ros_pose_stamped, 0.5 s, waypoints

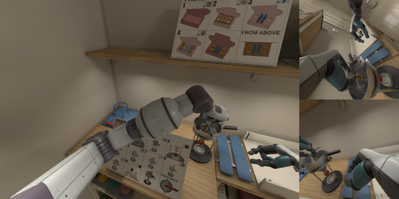R 518 -446 175, 27 71 -65, 93 -36 0, 10, tips 21 37 153, 23 80 154, 8 54 93. L 644 -259 271, 54 -3 -84, -3 100 -6, 10, tips 22 -36 153, 24 -78 155, 9 -55 82. Base. Camera 138 9 696, 85 9 -52, 10 -99 0
right_pose: {position: {x: 0.5176, y: -0.4457, z: 0.1748}, orientation: {x: -0.749, y: -0.512, z: -0.345, w: 0.239}}
right_gripper: {position: 0.0099}
right_thumb: {thumb_x: 0.0210, thumb_y: 0.0367, thumb_z: 0.1532}
right_index: {index_x: 0.0232, index_y: 0.0797, index_z: 0.1545}
right_middle: {middle_x: 0.0081, middle_y: 0.0544, middle_z: 0.0928}
left_pose: {position: {x: 0.6437, y: -0.2588, z: 0.2714}, orientation: {x: -0.022, y: 0.959, z: -0.023, w: 0.283}}
left_gripper: {position: 0.0100}
left_thumb: {thumb_x: 0.0223, thumb_y: -0.0361, thumb_z: 0.1531}
left_index: {index_x: 0.0237, index_y: -0.0779, index_z: 0.1548}
left_middle: {middle_x: 0.0088, middle_y: -0.0550, middle_z: 0.0816}
base: {forward: 0.0000, left: 0.0000, turn_left: 0.000}

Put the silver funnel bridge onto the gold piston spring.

right_pose: {position: {x: 0.5174, y: -0.4458, z: 0.1747}, orientation: {x: -0.749, y: -0.512, z: -0.345, w: 0.239}}
right_gripper: {position: 0.0101}
right_thumb: {thumb_x: 0.0210, thumb_y: 0.0364, thumb_z: 0.1532}
right_index: {index_x: 0.0230, index_y: 0.0795, index_z: 0.1544}
right_middle: {middle_x: 0.0080, middle_y: 0.0545, middle_z: 0.0930}
left_pose: {position: {x: 0.6426, y: -0.2578, z: 0.2678}, orientation: {x: -0.024, y: 0.960, z: -0.023, w: 0.279}}
left_gripper: {position: 0.0000}
left_thumb: {thumb_x: 0.0226, thumb_y: -0.0425, thumb_z: 0.1520}
left_index: {index_x: 0.0244, index_y: -0.0721, index_z: 0.1536}
left_middle: {middle_x: 0.0088, middle_y: -0.0550, middle_z: 0.0819}
base: {forward: 0.0000, left: -0.0001, turn_left: 0.000}
